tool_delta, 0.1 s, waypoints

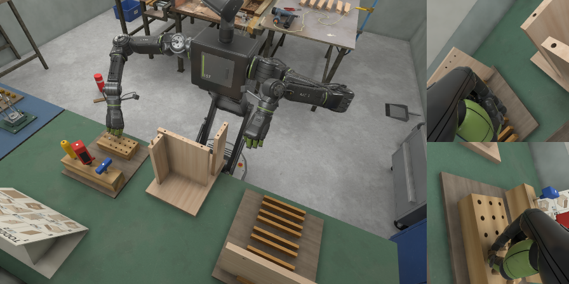R -419 904 772, -25 96 -11, 37 -1 -93, 0, tips 15 37 124, 16 56 126, 7 44 66, -10 41 59, -22 41 54. L 177 690 564, 8 100 -5, 57 0 82, 0, tips 21 -44 81, 18 -47 124, 6 -43 74, -9 -40 66, -22 -39 60. Base. Camera 1778, 4 77 64, 100 -6 0

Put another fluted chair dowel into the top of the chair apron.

R500500500500500500501t501505498i501494498m500500500r500500500l501500500 L500500500501501501500t500500500i500500500m501500500r500500500l500500500 B500500500
